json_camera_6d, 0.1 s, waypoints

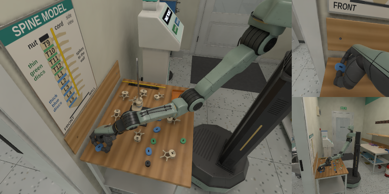R -244 269 843, -27 90 35, -84 -40 37, 16, tips 22 31 128, 23 80 131, 8 53 81, -14 50 72. Base. Camera 825, -1 -71 -71
{"arm": {"position": [-0.244, 0.269, 0.843], "rotation": [-0.467, 0.191, -0.863, -0.841, -0.397, 0.368], "gripper": 0.016, "thumb": [0.022, 0.031, 0.128], "index": [0.023, 0.080, 0.131], "middle": [0.008, 0.053, 0.081], "ring": [-0.014, 0.050, 0.072]}, "base": [0.000, 0.000, 0.000]}

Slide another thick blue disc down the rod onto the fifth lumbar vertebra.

{"arm": {"position": [-0.243, 0.267, 0.841], "rotation": [-0.468, 0.192, -0.863, -0.841, -0.396, 0.368], "gripper": 0.014, "thumb": [0.022, 0.031, 0.128], "index": [0.023, 0.078, 0.130], "middle": [0.008, 0.053, 0.081], "ring": [-0.014, 0.050, 0.072]}, "base": [0.000, 0.000, 0.000]}
